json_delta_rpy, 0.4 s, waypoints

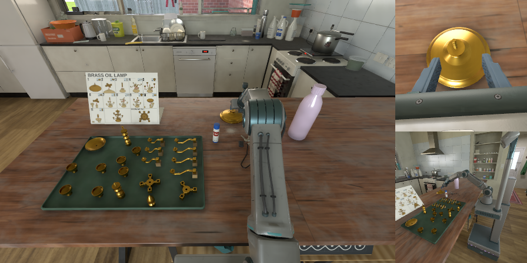R 868 -88 994, 72 1 -70, 2 -100 0, 60. Base. Camera 8 150 1543, 76 0 -65, -1 -100 0

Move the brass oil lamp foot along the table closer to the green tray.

{"arm": {"position": {"x": 39.0, "y": 12.5, "z": -35.2}, "rotation": {"roll": 0.0, "pitch": -0.4, "yaw": 0.1}}, "base": {"forward": 0.1, "left": 0.0, "turn_left": 0.0}}
